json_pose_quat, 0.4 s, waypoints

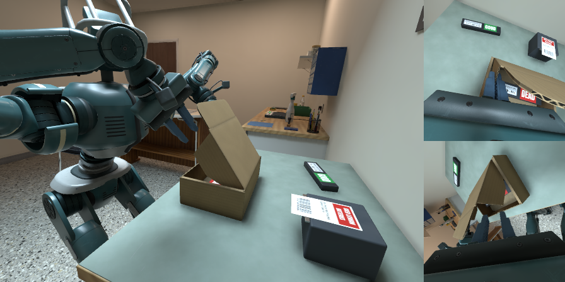R 427 -106 1049, 19 63 -75, -31 -69 -66, 25. L 447 144 1008, 72 7 -69, 16 -99 6, 2. Base. Camera 662 -469 1153, -41 87 -28, 90 44 4
{"right": {"position": [0.427, -0.106, 1.049], "rotation": [0.350, -0.918, 0.183, -0.036], "gripper": 0.025}, "left": {"position": [0.447, 0.144, 1.008], "rotation": [0.004, -0.914, -0.084, -0.396], "gripper": 0.002}, "base": [0.000, 0.000, 0.000]}

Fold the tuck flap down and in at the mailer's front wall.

{"right": {"position": [0.431, -0.113, 1.062], "rotation": [0.484, -0.832, 0.239, 0.131], "gripper": 0.028}, "left": {"rotation": [0.004, -0.915, -0.087, -0.393], "gripper": 0.000}}
